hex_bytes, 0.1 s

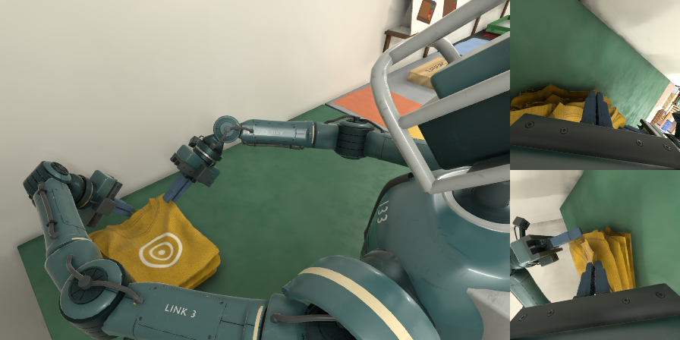R -205 544 594, -65 61 -45, 50 79 36, 4. L -312 575 587, 38 81 45, 53 -59 61, 2. Base. Camera 638, -1 62 79, 100 1 0

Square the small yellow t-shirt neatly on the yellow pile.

800800800800800800FD08057F6801800800800FFF800800800
